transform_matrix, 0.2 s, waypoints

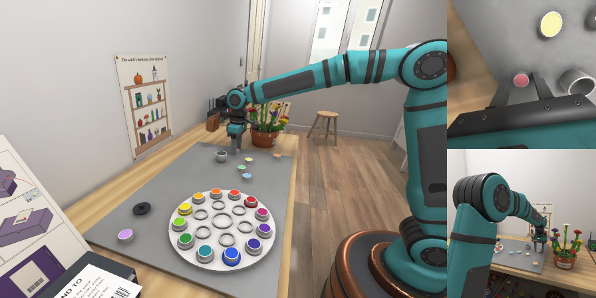R 791 68 32, 0 0 -100, -11 99 0, 46. Camera 414 820 417, 46 -78 -42, -86 -52 2
matrix: -0.994 -0.107 0.002 0.791 -0.107 0.994 0.000 0.068 -0.002 0.000 -1.000 0.032; gripper: 0.046

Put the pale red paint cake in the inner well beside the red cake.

matrix: -0.994 -0.107 -0.006 0.791 -0.107 0.994 -0.004 0.069 0.006 -0.003 -1.000 0.032; gripper: 0.000
